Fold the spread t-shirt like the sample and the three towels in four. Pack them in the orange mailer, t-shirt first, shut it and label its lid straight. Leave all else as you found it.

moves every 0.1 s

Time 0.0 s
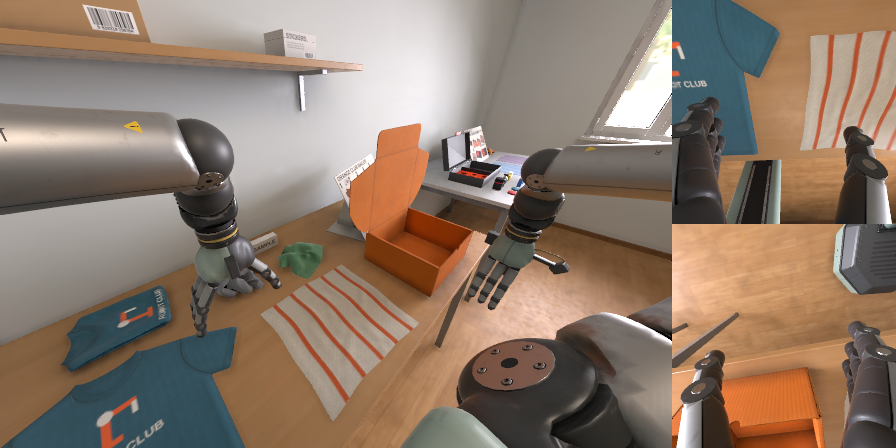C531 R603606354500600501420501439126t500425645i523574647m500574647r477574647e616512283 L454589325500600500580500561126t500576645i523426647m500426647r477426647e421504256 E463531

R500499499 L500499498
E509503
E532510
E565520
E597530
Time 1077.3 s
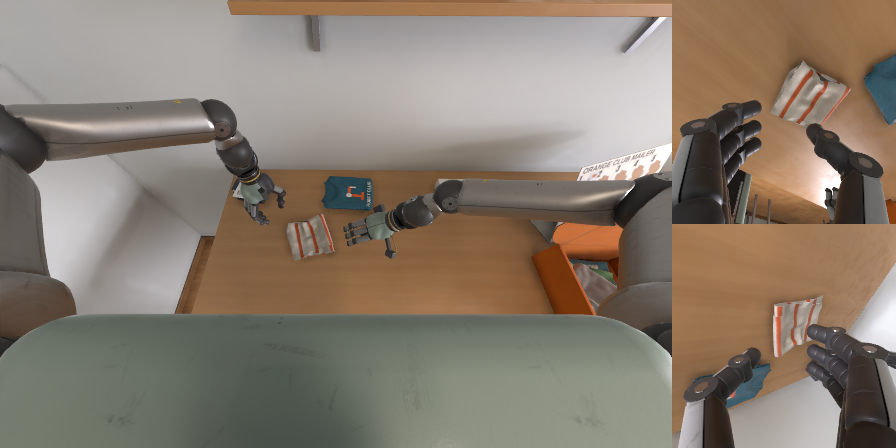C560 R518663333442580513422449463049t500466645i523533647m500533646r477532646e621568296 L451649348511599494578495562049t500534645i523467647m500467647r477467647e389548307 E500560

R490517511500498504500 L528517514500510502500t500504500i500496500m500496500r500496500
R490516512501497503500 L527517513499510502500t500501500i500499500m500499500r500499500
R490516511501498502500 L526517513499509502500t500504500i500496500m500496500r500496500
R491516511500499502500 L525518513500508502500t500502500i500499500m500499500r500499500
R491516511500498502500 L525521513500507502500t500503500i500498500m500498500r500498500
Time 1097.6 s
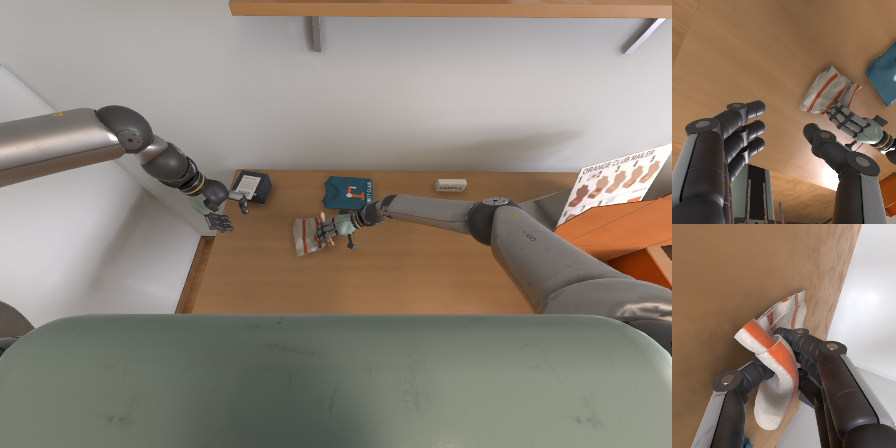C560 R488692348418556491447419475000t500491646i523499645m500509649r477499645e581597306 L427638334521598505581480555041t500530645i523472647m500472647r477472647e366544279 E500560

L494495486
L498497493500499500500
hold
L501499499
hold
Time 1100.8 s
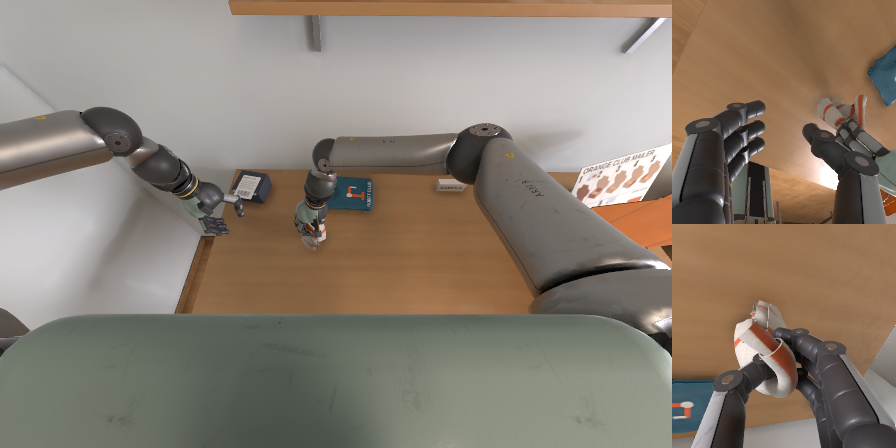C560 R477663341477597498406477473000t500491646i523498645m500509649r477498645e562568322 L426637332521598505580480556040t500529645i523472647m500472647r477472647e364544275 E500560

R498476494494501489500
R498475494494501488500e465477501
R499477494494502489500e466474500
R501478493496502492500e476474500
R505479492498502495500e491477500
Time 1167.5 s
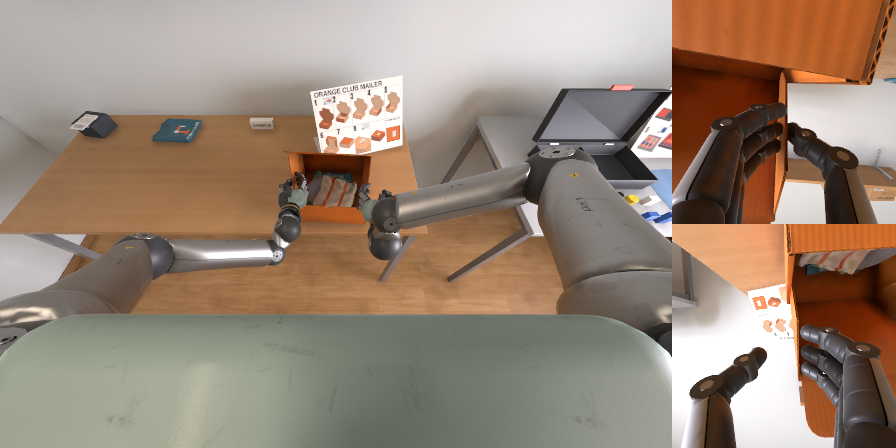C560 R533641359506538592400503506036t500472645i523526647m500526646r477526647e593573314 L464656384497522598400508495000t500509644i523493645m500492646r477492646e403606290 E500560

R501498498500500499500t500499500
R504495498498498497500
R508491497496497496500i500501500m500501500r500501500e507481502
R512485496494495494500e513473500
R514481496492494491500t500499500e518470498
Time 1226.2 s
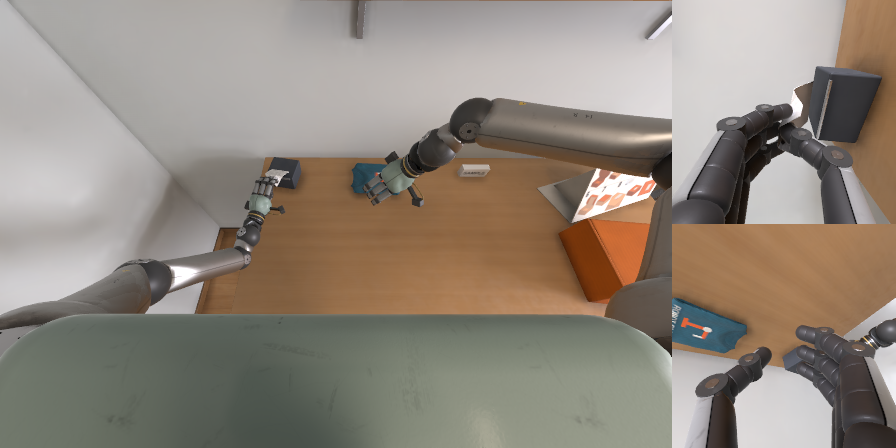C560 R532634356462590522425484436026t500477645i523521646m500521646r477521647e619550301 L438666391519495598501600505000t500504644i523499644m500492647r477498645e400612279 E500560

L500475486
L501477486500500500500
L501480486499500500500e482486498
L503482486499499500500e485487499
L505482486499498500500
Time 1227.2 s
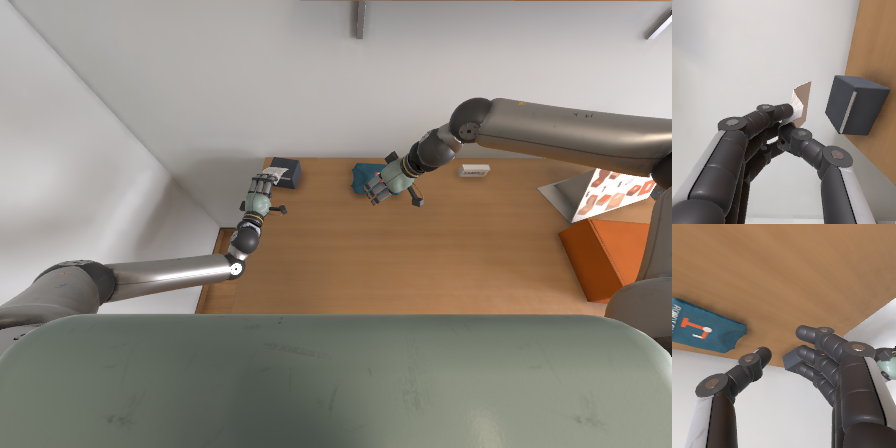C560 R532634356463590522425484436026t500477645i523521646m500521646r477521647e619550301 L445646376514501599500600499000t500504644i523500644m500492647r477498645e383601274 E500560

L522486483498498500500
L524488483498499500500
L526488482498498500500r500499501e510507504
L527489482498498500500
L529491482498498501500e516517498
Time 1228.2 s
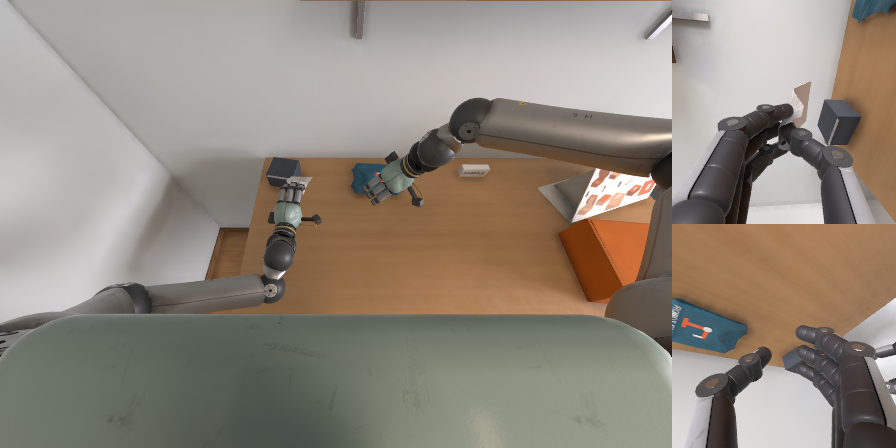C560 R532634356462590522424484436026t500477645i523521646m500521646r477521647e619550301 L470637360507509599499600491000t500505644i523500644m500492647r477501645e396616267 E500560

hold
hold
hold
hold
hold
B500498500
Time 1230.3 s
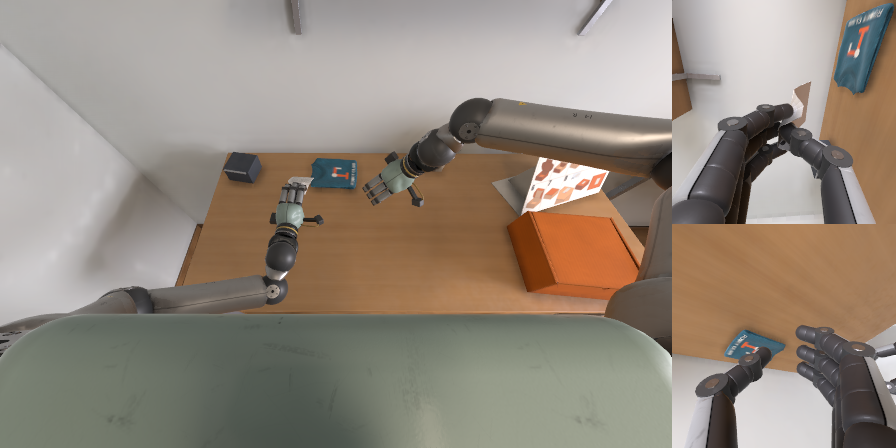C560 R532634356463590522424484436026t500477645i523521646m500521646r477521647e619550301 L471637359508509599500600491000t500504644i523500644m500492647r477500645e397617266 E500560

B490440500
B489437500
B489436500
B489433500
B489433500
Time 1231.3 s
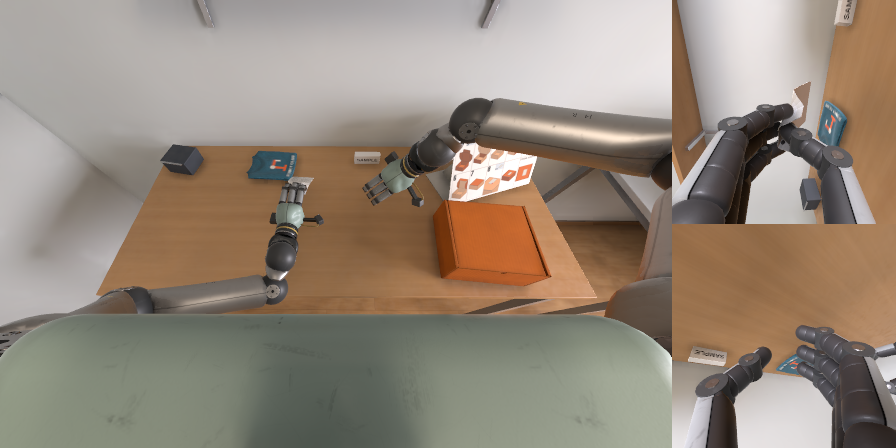C560 R532634356463590522424484436026t500477645i523521646m500521646r477521647e619550301 L470637359507509599499600491000t500504644i523500644m500492647r477498645e396617266 E500560

B488428500
Lt500493497r500501500 B488428500
B488427500
B488429500
B488430500
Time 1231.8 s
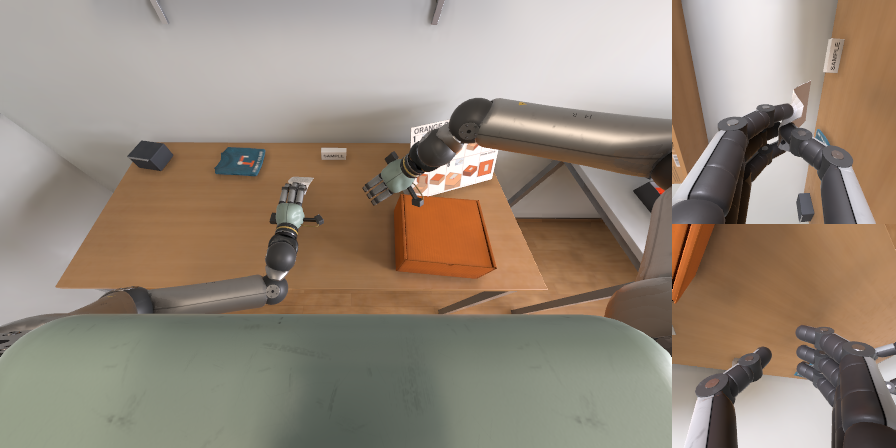C560 R532635356462590522425484436026t500477645i523521646m500521646r477521647e619550301 L470637359507509599499600491000t500505644i523500644m500492647r477499645e396617266 E500560

B488431500
B489432500
B489434499
B489436500
B489437500
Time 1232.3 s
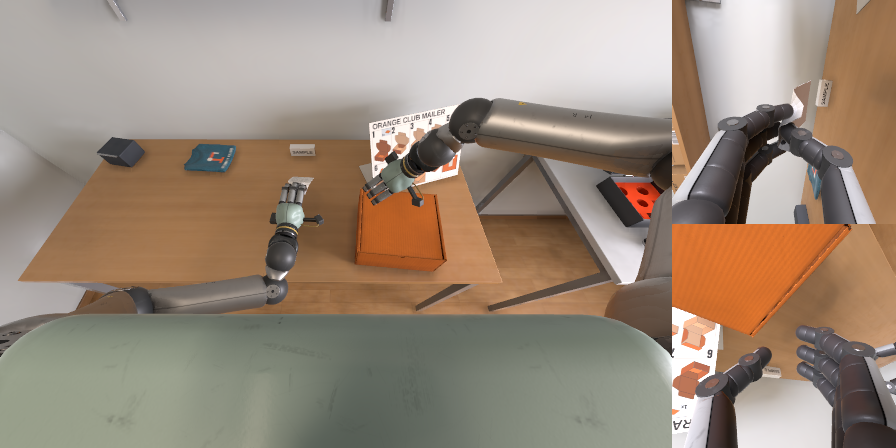C560 R532635356462590522424484436026t500477645i523521646m500521646r477521647e619550301 L470637359507509599499600491000t500505644i523500644m500492647r477499645e396617266 E500560

B490440500
B491443500
B491446500
Lr500499500 B491448500
B492452500
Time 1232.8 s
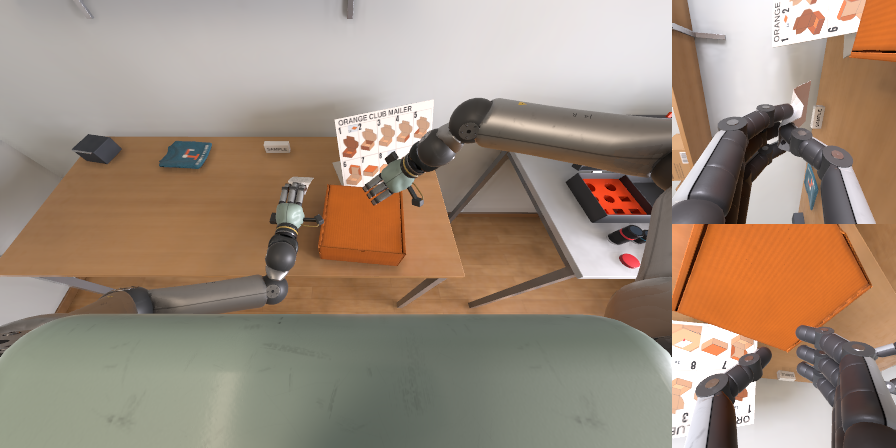C560 R532635356462590522425484436026t500477645i523521646m500521646r477521647e618550301 L470637359507509599499600491000t500505644i523500644m500492647r477499645e396617266 E500560

B492455500
B493458500
B494461500
B494466500
B494469500
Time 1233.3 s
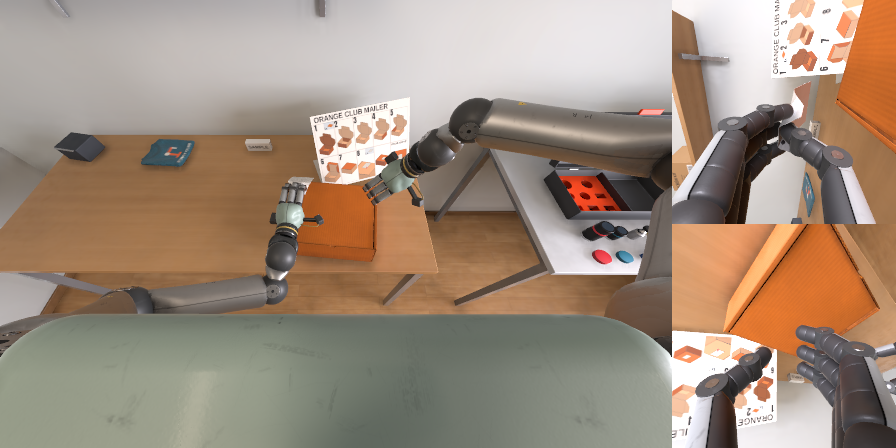C560 R532635356462590522425484436026t500477645i523521646m500521646r477521647e618550301 L470637359507509599499600491000t500505644i523500644m500492647r477498645e395617266 E500560

B496473500
B497477500
B497481500
B497485500
B498490500
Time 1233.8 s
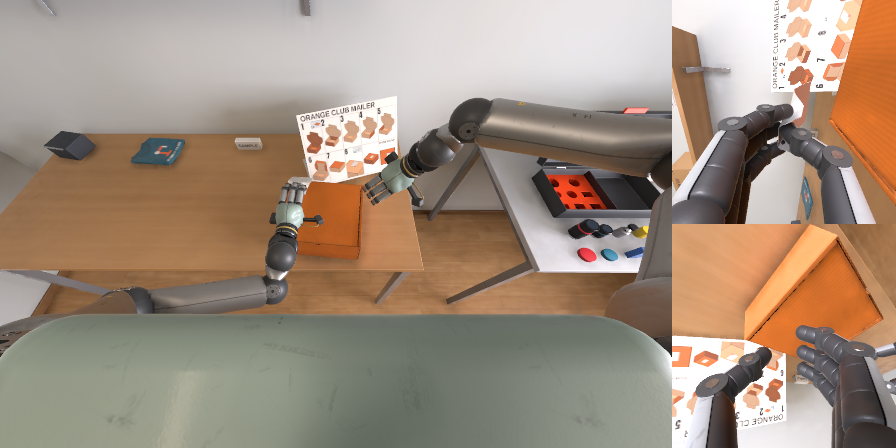C560 R532635356462590522425484436026t500477645i523521646m500521646r477521647e618550301 L470637359507509599499600491000t500505644i523500644m500492647r477498645e396617266 E500560

B499494500
hold
hold
hold
hold
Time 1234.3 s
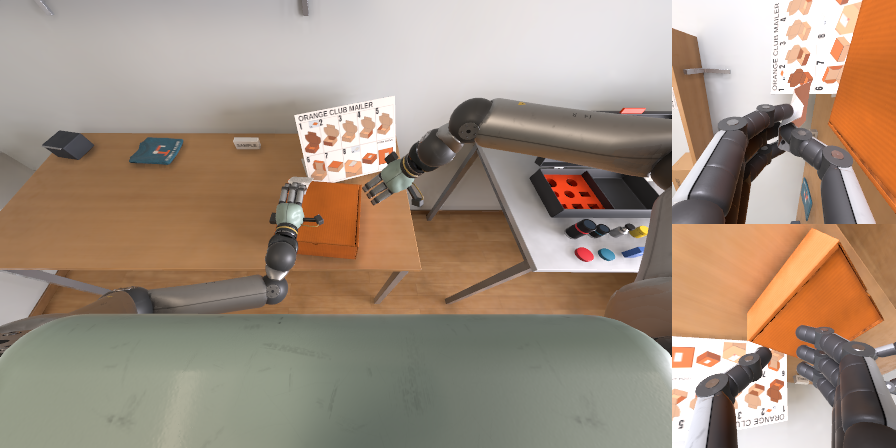C560 R532635356463590522425484436026t500477645i523521646m500521646r477521647e619550301 L470637359507509599499600491000t500505644i523500644m500492647r477498645e397617266 E500560

hold
R496499502500498499500 L503500498
R491498506500495497500 L505502497e505505495
R485498510500492495500 L506504497499500500500e507508492
R481498513500491494500 L507505496e508508493
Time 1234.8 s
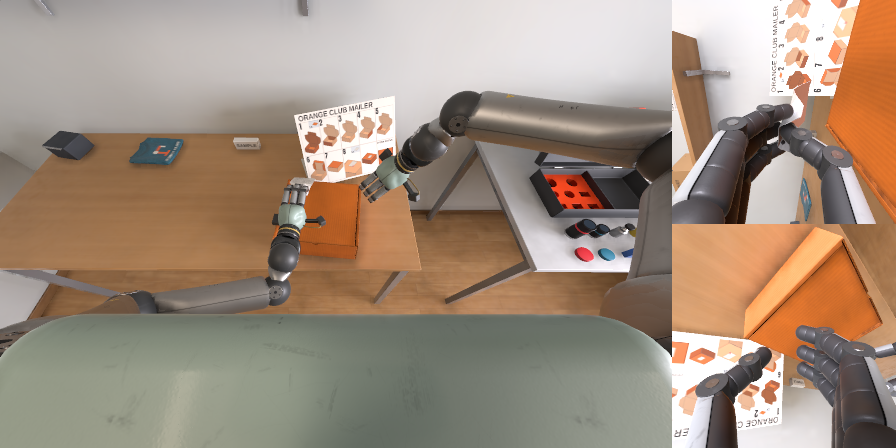C560 R528634359465591519429487431026t500477645i523521646m500521646r477521647e613549306 L472638359508510599499600490000t500505644i523500644m500492647r477498645e398619264 E500560

R479498514500490493500 L509505496499500500500e509507496
R477497514500488493500 L511505495499500500500
R477498513500488493500 L511506495499500500500
R477499512500488492500 L512506494499500500500
R477499511500488492500 L512505495498500500500
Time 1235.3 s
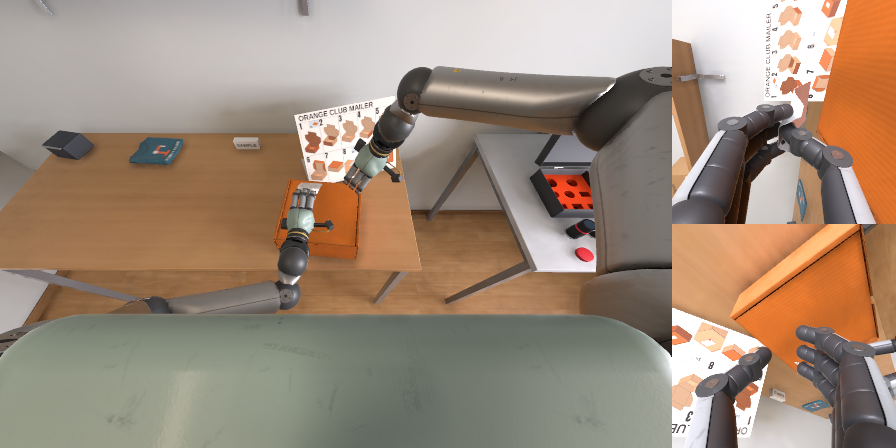C560 R518634366473595513442494419026t500477645i523521646m500521646r477521647e593544317 L478641357507511599499599489000t500505644i523500644m500492647r477498645e404623262 E500560

R477499509501488493500 L512505495
R477500508501488493500 L511506495499501500500
R477501507500488492500 L512506495499501500500
R477503507500488492500 L512506495
R477505507500488493500 L511506495498500500500
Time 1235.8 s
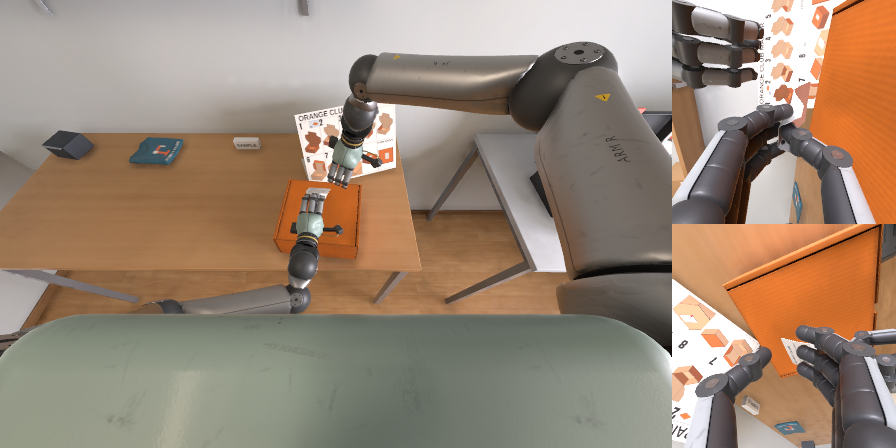C560 R504635372486599507465502406026t500477645i523521646m500521646r477521647e570542324 L485645355508514599499599486000t500505644i523500644m500492647r477498645e410626261 E500560

R477507506500488493500 L512506495e512507493
R478508504500488493500 L512505495499500501500e513507490
R480508503501489493500 L511505495499500501500
R482507502501490494500 L510505495
R486506501500492495500 L508504496499501500500
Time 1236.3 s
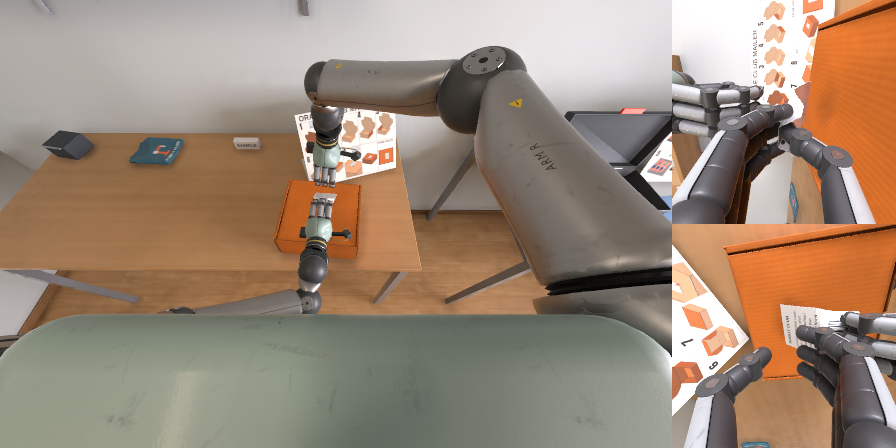C560 R493640375497600505486505401026t500477645i523521646m500521646r477521647e546543323 L491649353508516598498599484000t500505644i523500644m500492647r477498645e416629258 E500560

R491504501500495497500 L506502497
R495502500
R499500499501499500500
hold
hold
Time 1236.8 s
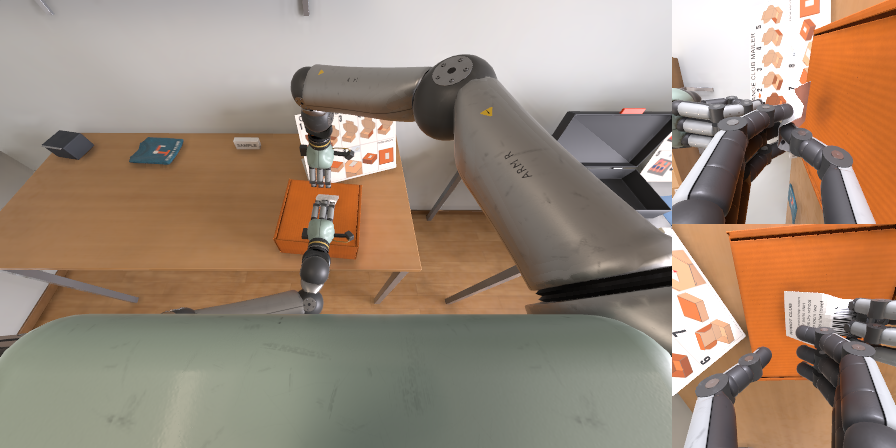C560 R490641376500600505492505400026t500477645i523521646m500521646r477521647e540544322 L492650352509517598498598483000t500505644i523500644m500492647r477498645e417629258 E500560

hold
R501499498
L501500499
L501502499
L501503499
L501504499
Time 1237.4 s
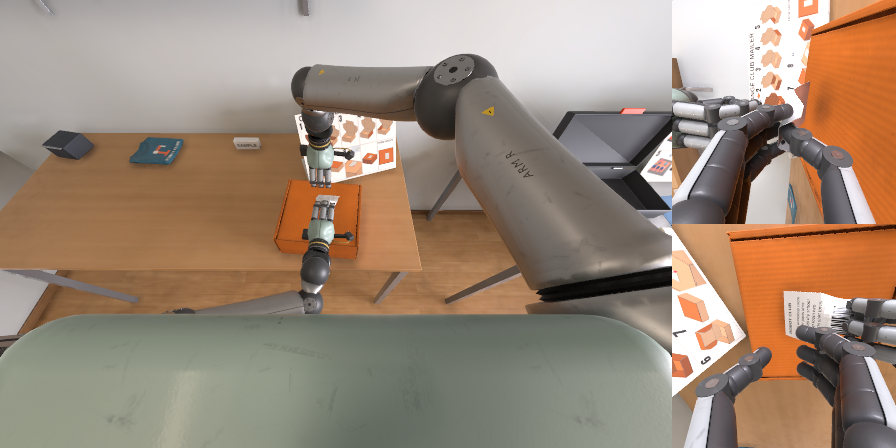C560 R490641376500600505492505400026t500477645i523521646m500521646r477521647e540544322 L492651352509517598498598483000t500505644i523500644m500492647r477498645e417629258 E500560

L501505499
L500506499
L500506499499499500500
L500505499498499500500
L501505498497500500500
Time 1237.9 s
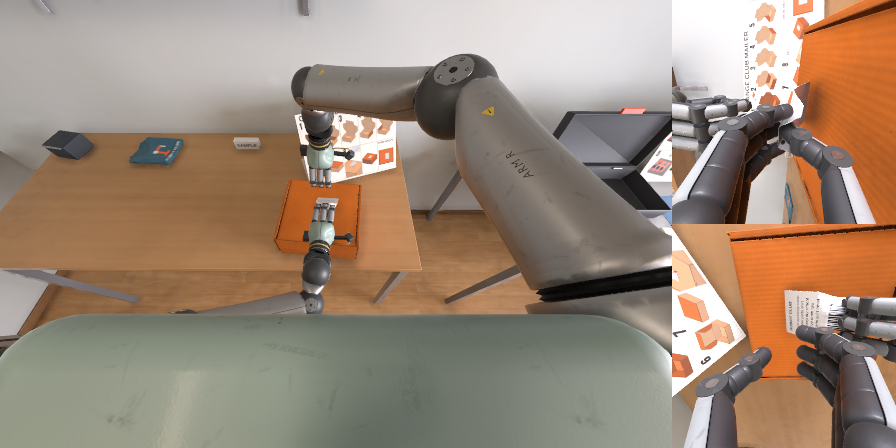C560 R490641376500600505492505400026t500477645i523521646m500521646r477521647e540544322 L492655352508519598499598481000t500505644i523500644m500492647r477498645e418630257 E500560

L500504497496500501500
L500503496495500501500r500499501
L501503496494500500500
L501504496494500500500
L500503497494500501500
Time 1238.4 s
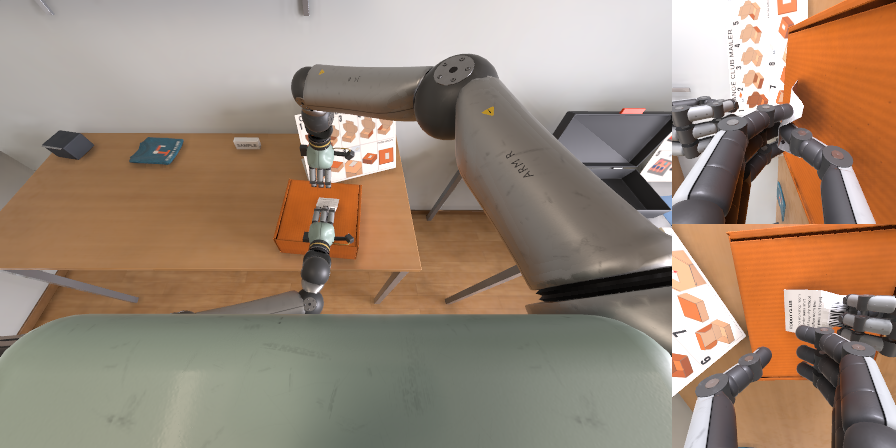C560 R490641376500600505492505400026t500477645i523521646m500521646r477521647e540544322 L492657351508529595498596471000t500505644i523500644m500492647r477497646e418630256 E500560

L500502497494500501500
L501502497495500501500
L501502498496500500500
L501501498497500500500
L500500498498500500500
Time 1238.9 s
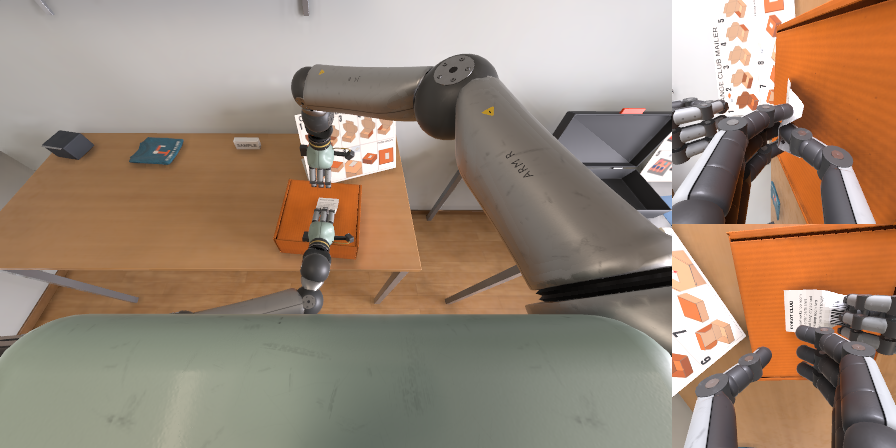C560 R490641376500600505492505400026t500477645i523521646m500521646r477521647e540544322 L492659350508537593497593464000t500505644i523500644m500492647r477497646e417630256 E500560

hold
hold
hold
R503503499t500501500i500499500m500499500
R505508500t500502500r500498500
R506513501t500502499i500499500r500499500
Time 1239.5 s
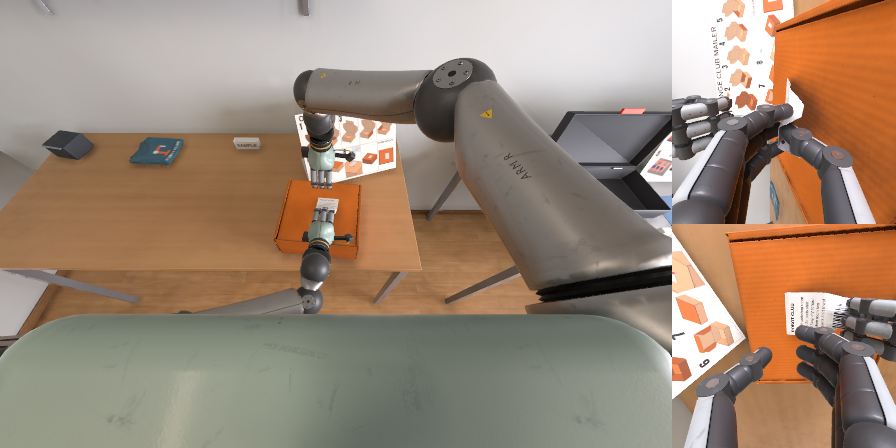C560 R491643376500600505492505400025t500478645i523521646m500521646r477521647e540545322 L492659350508537592497593463000t500505644i523500644m500492647r477497646e417629256 E500560

R507517501501501500500t500507498i500497499m500497499r500496499
R507520499t500503500i500498500m500498500r500498500 Lr500501499
R506521499t500502500i500499500m500499500r500499500
R505522499t500508497i500496499m500496499r500495499 L501499499
R504522498501500500500t500501501i500499501m500499501r500498501
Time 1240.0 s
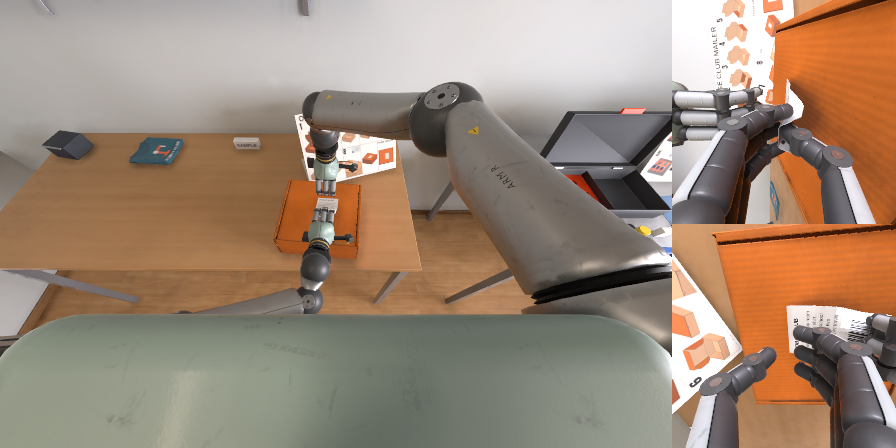C560 R494655377500600506491506401016t500484643i523517646m500518646r477516646e540552322 L492659350508537592497593463000t500505644i523500644m500492647r477498646e417630256 E500560

R502521498t500501501i500497501m500497501r500497501
R501518498t500498501i500501500m500501500r500501500
R500514497t500507498i500496499m500496499r500495499
R501510497t500499500i500499500m500499500r500499500
R501506498t500505498i500497499m500497499r500496499
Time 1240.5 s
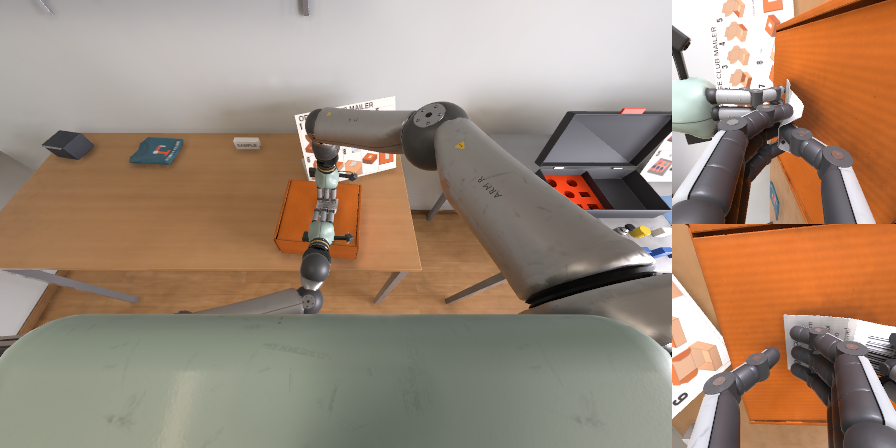C560 R494664376500600506491506401012t500486644i523515646m500515646r477514646e539559321 L492659350508537592497593463000t500505644i523500644m500492647r477498646e417630256 E500560

R501503498t500509496i500495498m500494498r500495498
R500502498t500498501i500499500m500499500r500501500
R501502498i500501501m500501501
R501502498
R501502499
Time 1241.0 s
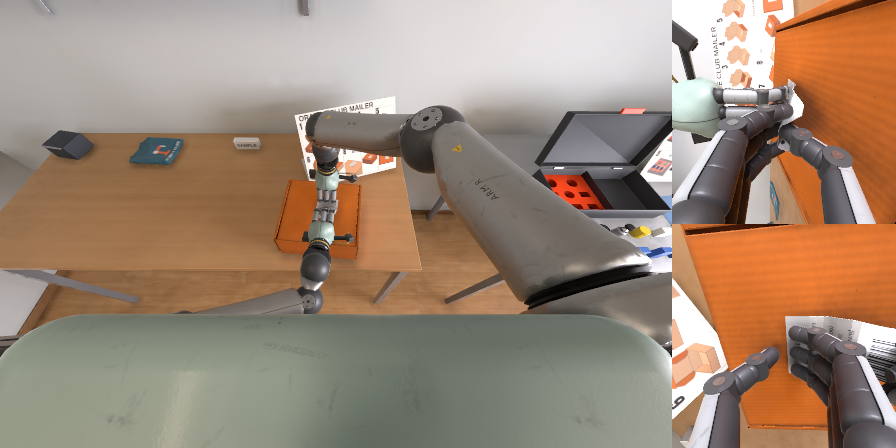C560 R494665376500600507491507401011t500485644i523514646m500514646r477514646e538560321 L492659350508537592497593463000t500505644i523500644m500492647r477498646e417630256 E500560

hold
Ri500501501m500501501
hold
Rr500501501
hold
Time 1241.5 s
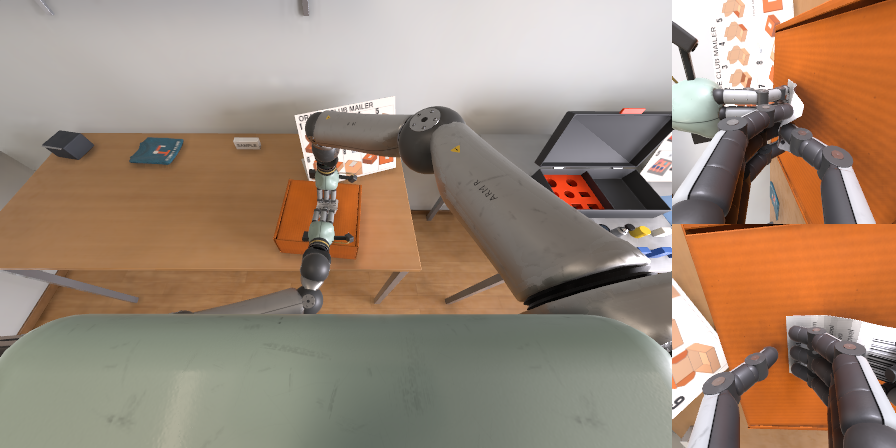C560 R494666376500600507491506401012t500484645i523514646m500514646r477514646e538560321 L492659350508537592497593463000t500505644i523500644m500492647r477498646e417630256 E500560

L501499499499500500500
Rm500501501r500501500 L500499499497500501500t500495498m500512495
Ri500501501 L500498498495500501500t500498499m500504498e498498506
L500498498495500500500t500501500m500499500
L500498499494500500500i500499500r500499500
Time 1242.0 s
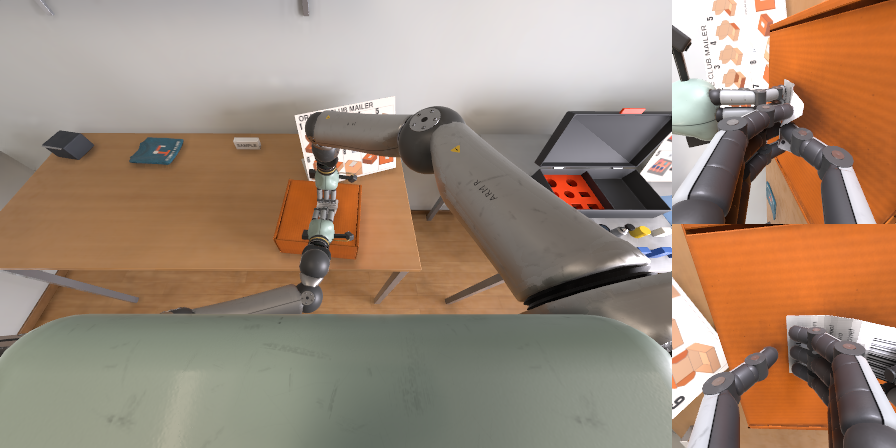C560 R494665376500600507491506401012t500484645i523514647m500514647r477515647e538560321 L492659350508543590496590457000t500506645i523500644m500491647r477498646e416629258 E500560

Ri500502501m500502500 L500499498494500501500
L501499498495500501500
L501499498495500500500t500500499i500498500m500499500r500498500
Rm500501500 L500499497495500500500t500504499i500495500m500496500r500495500
Rm500499500 L500499496496500501500t500502500i500497501m500499500r500497501
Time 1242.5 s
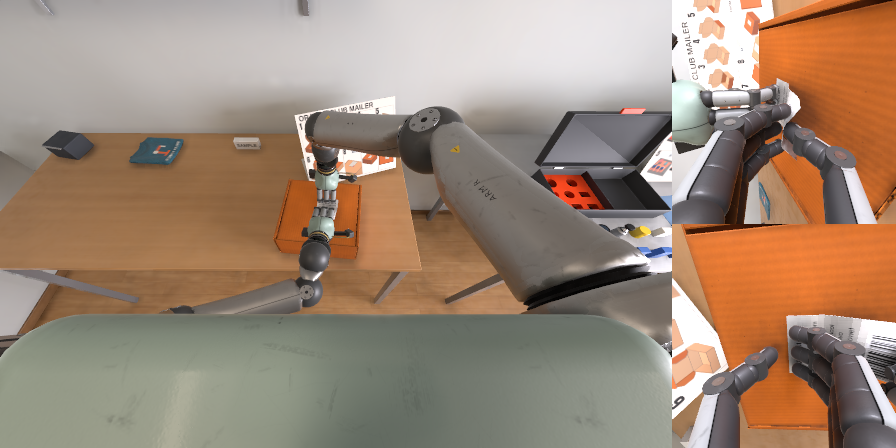C560 R494665376500600506491506401013t500484645i523514647m500515646r477515647e538560321 L492659349507553585496585447002t500509645i523497644m500489647r477495645e417629259 E500560

L500499492497500501500t500505499i500494501m500496499r500494500
L499500487498500500500m500499500r500496501
L499500484498500500500t500507499i500492501m500495499r500493500
L499499484t500505500i500495502m500498500r500496501
Ri500501500 L500498485t500508500i500493501m500495500r500494500
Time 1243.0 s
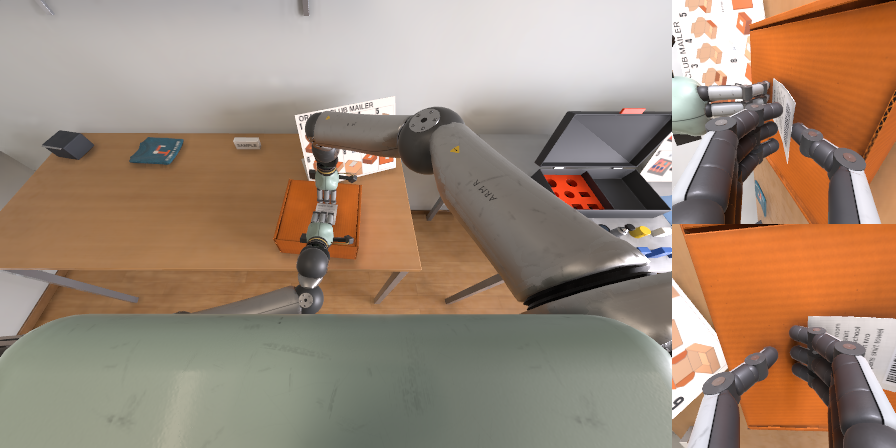C560 R494666376500600507491507401012t500484645i523515647m500514647r477515646e538560321 L491659343507556583495583444013t500516644i523489646m500486646r477488646e417629256 E500560

L500498487t500507500i500495501
L500497487t500509500i500492500m500494500r500493500
L500496487i500495500m500497500r500496500
L500495488t500508500i500494500m500495500r500495500e504504488
L500494490m500497500r500496500e505505485
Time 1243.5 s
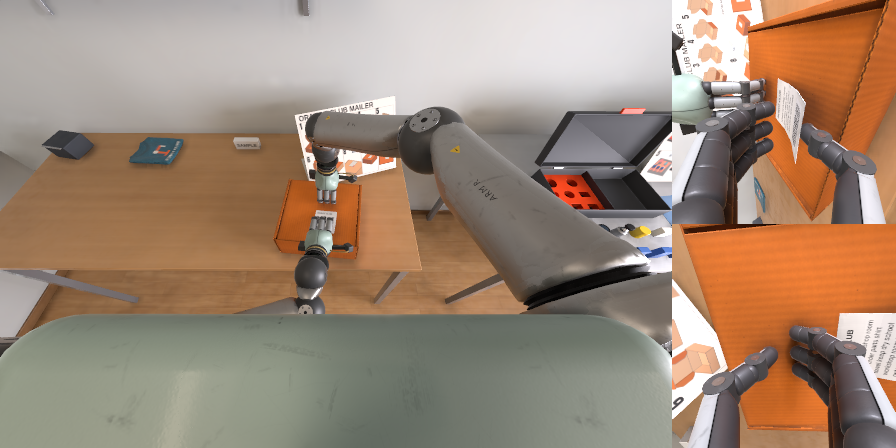C560 R494666376500600507491506401012t500484645i523515647m500514647r477515646e538560321 L491658336507556583495583444029t500526644i523481646m500479647r477481646e417631251 E500560

L500495492m500499500e505503487
L500496494t500501500e504502490
Lt500499501e502501495
L501499498500500500500t500498501
Lt500497501
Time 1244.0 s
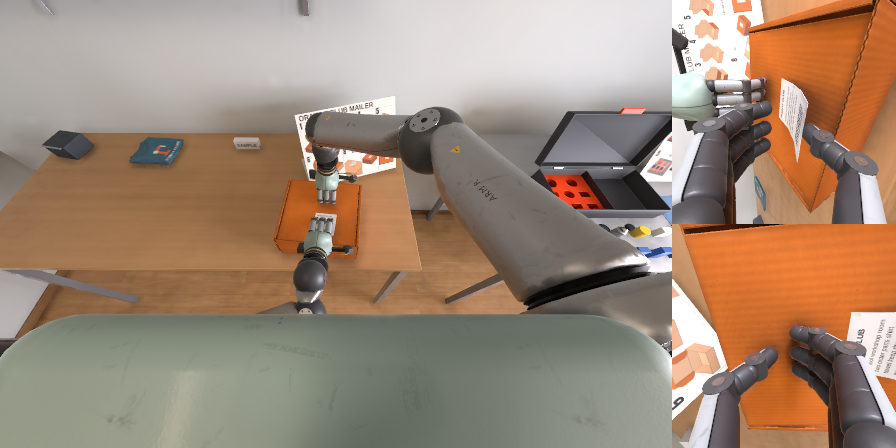C560 R494666376500600507491507401012t500484645i523515647m500514647r477515646e538560321 L490657335507556583495583444031t500527645i523479646m500479647r477479646e419632246 E500560

Lt500496500
Ri500499500 Lt500496500
hold
Lt500497500
L501500499
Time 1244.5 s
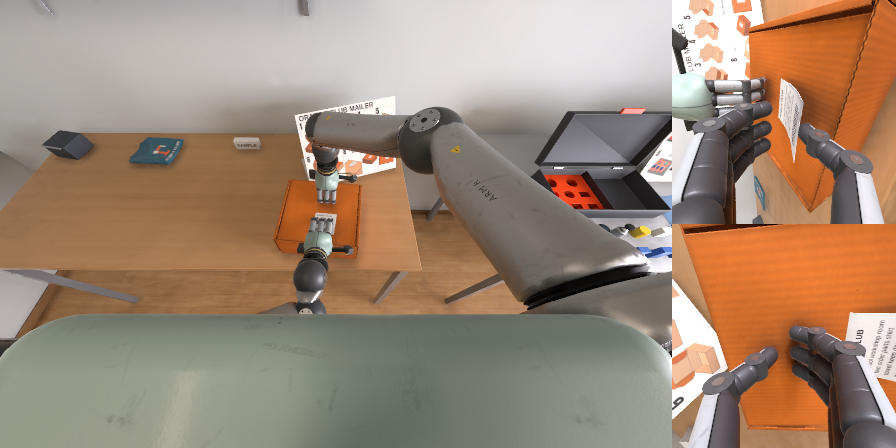C560 R494666376500600507491507401012t500484645i523514647m500514647r477515646e538560321 L490657335507556583495583444026t500523645i523479646m500479647r477479646e419632246 E500560

hold
hold
L501499499
Ri500501500
R501498499 L501499500
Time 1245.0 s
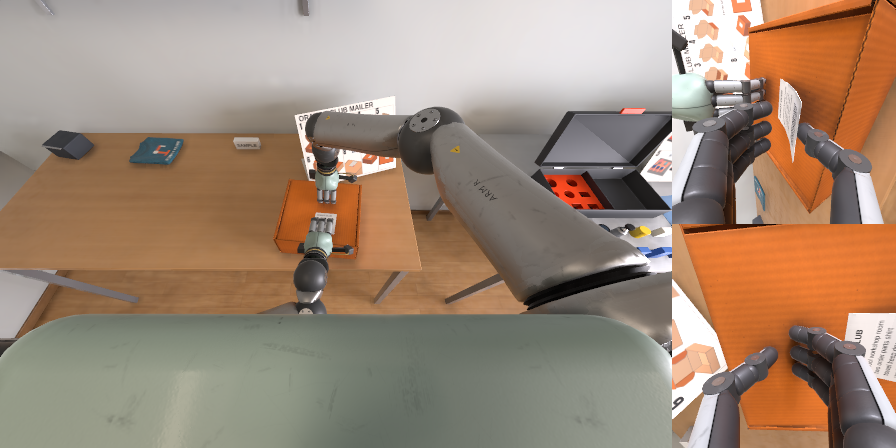C560 R494666376500600507491507401012t500484645i523514647m500514647r477515646e538560321 L491657335507556583495583444025t500522645i523479646m500479647r477479646e419632246 E500560

R501496499 L501500502e502501497
R501494498 L501501504e504502495
R501493498 L501502504t500501500e504502495
R501493498i500499500 L501502506e503501499
R501494499 L501502507
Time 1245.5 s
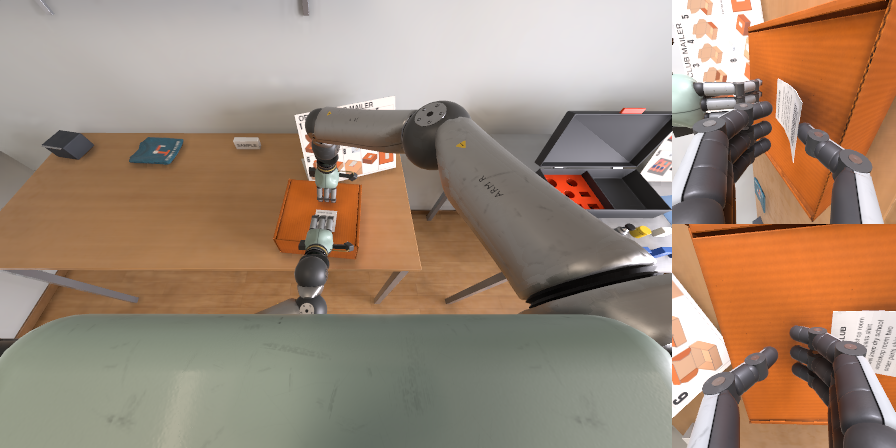C560 R494663376500600507491507401012t500484645i523515647m500514647r477515646e539558322 L491658338507556583495583444026t500522645i523479646m500479647r477479646e421632244 E500560

R501495499 L501501508
L502500509
R501498498 L502500509
R501498498 L502500508
R501497498 L501500508
